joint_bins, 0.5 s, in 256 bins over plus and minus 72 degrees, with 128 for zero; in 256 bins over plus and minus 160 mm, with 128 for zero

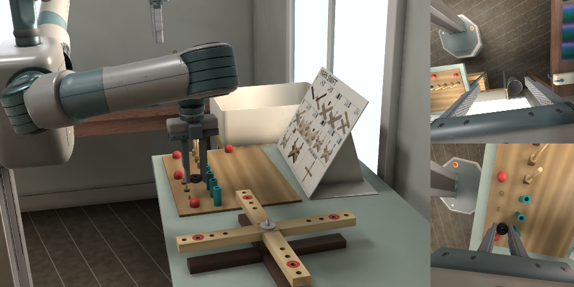R joints 105 31 -110 129 -88 72 2, 447 -109 67, 0 0 -100, 100 7 0, 32. L joints 2 118 13 103 121 -97 18, 424 542 344, 0 0 -100, 0 100 0, 128. Torso joints 623. Base. Camera 267 -1494 673, 16 93 -34, 98 -18 -4

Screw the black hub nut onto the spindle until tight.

133 144 128 125 133 133 73 42 128 128 128 128 128 128 128 255 128 128 128 128
